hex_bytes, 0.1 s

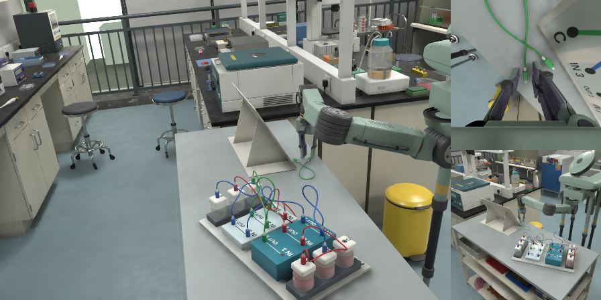R 272 711 1502, -1 100 0, -88 -1 48, 24. Base. Camera 750, -3 41 91, 100 8 0

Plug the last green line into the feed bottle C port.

8007FA8468018027DACCA800800800
